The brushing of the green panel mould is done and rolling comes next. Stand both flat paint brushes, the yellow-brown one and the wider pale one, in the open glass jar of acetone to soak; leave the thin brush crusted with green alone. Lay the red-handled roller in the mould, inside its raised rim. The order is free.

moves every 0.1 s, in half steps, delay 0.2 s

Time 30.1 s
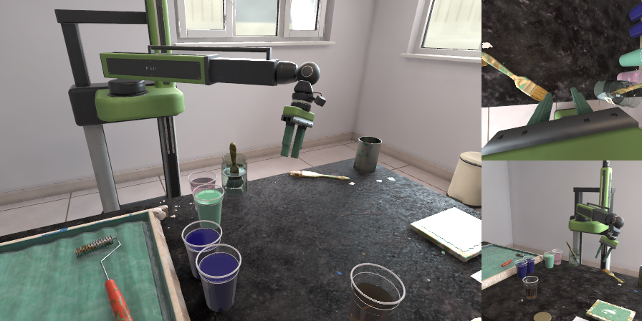C524 R543593458479593471432465436045e531531488

R638512500550438501500
R619506507544446498500
R587502511534456497500
R549500509521474496500
R521500503
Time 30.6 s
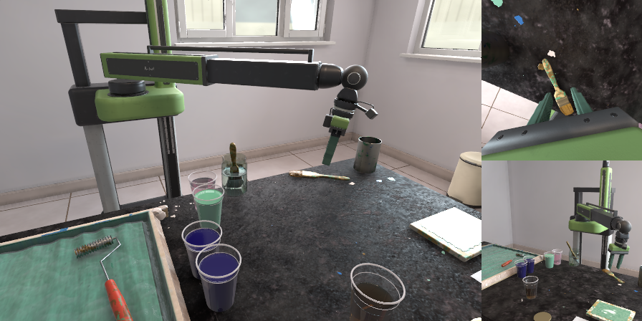C524 R573597458482598499469493405045e560531469

hold
hold
hold
hold
R500502500
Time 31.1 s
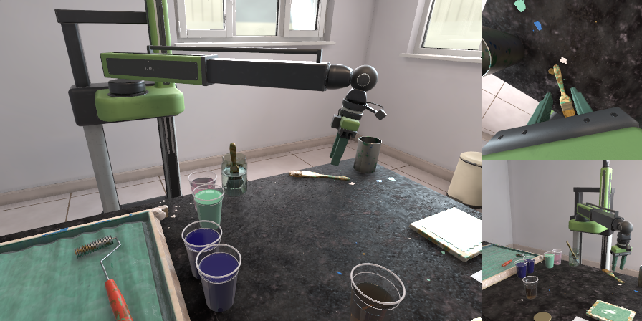C524 R577597459483598504477500403045e565531465

R500510500e501510502
R500526500e501526502
R500544500e498540501
R500558500e497550502
R500562500e497554502
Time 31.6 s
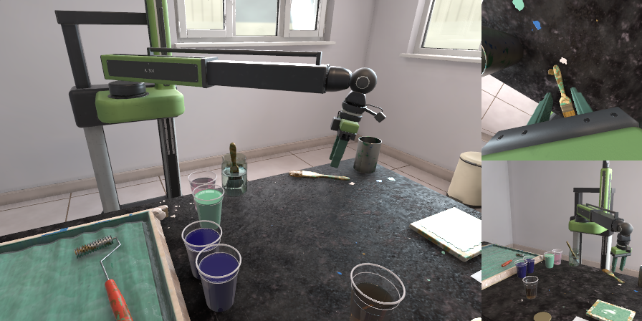C524 R577599459483599504477500403045e565532466

R500558500e498554501
R500548500e503548501
hold
hold
hold
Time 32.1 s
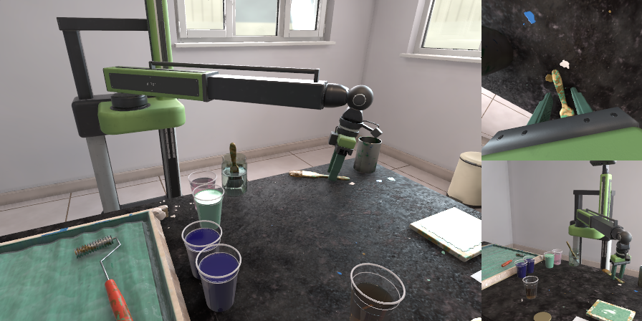C524 R577610459484599504477500403045e565544466

hold
hold
R499500498500500500468
hold
hold
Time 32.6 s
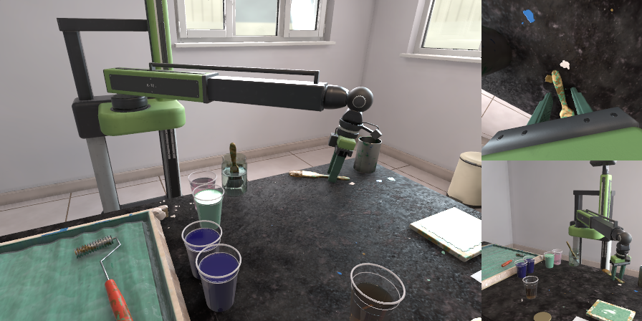C524 R577612459483599504477500403045e565546466

hold
hold
hold
hold
hold
